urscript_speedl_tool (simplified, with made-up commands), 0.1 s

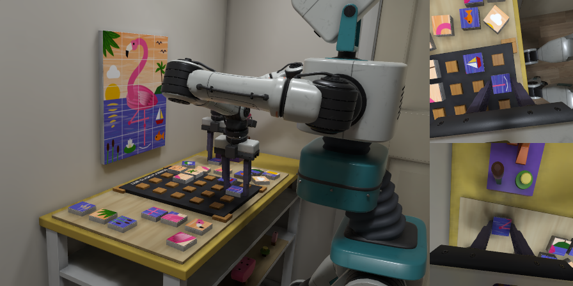R 31 430 1479, 0 100 0, 90 0 -44, 49. L 91 419 1124, 7 99 13, 88 0 -47, 55. Base. Camera 455, 1 24 97, 100 -6 0

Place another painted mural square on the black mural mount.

right: speedl(in_tool([0.000, 0.000, -0.011, 0.00, 0.00, 0.00]), a=5)
right: rq_move(163)
left: speedl(in_tool([0.001, 0.000, -0.009, 0.00, 0.00, 0.00]), a=5)
left: rq_move(146)
set_base([0.000, 0.000, 0.00])
